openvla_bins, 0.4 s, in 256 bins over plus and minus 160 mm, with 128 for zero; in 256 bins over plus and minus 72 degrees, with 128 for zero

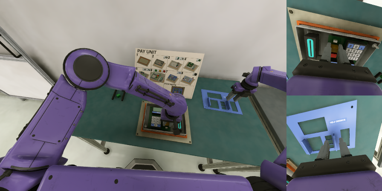R 574 20 694, 0 59 81, 98 16 -11, 33. L 135 158 606, 0 59 81, -99 -11 9, 23. Base. Camera 634, 0 -59 -81

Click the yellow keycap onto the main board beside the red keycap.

128 128 128 128 128 128 89 128 129 129 128 128 128 90 128 128 128
